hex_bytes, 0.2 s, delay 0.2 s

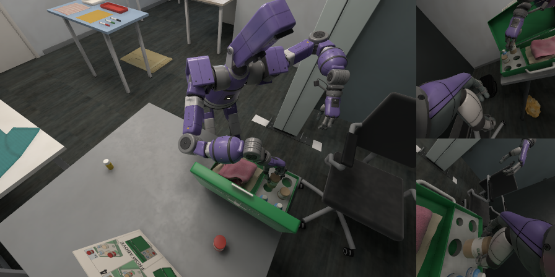R 306 775 378, 19 87 -45, 92 0 40, 37, tips 15 18 124, 24 70 125, 6 71 126, -10 43 55. L 574 699 647, 0 100 0, 8 0 100, 45, tips 15 -17 124, 24 -76 125, 7 -77 125, -10 -40 66. Base. Camera 1648, 1 79 61, 100 -1 0

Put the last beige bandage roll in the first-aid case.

8858048BA800800800C3A800800800800800800800800800800800800800800800800800800874800800800800800800800800800800800800800800800
